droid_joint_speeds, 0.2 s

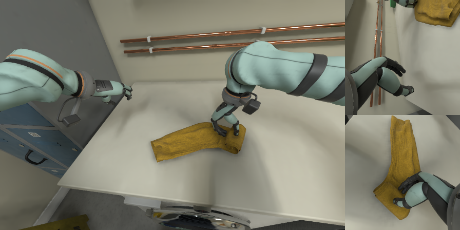R joints 114 49 -73 95 137 -108 34, 514 -70 28, -16 -51 -85, 26 81 -53, 22, tips 12 22 105, 18 57 105, 3 57 105. L joints 103 109 -63 132 96 -63 20, 523 297 116, 47 34 -82, -67 74 -8, 39, tips 12 -13 105, 18 -65 105, 3 -65 106. Torso joints 104. Base. Head 15 24. Camera 254 24 329, 70 23 -67, 24 -97 -8

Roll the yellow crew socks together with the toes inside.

[-0.26, 0.17, 0.31, 0.21, -0.30, 0.41, -0.19, 0.69, -0.001, -0.006, 0.000, 0.000, 0.007, 0.000, 0.000, 0.007, 0.000, 0.00, 0.00, 0.00, 0.00, 0.00, 0.00, 0.00, 0.51, 0.000, 0.000, 0.000, 0.000, 0.000, 0.000, 0.000, 0.000, 0.000, 0.000, 0.000, 0.000, 0.00, 0.00, 0.00]
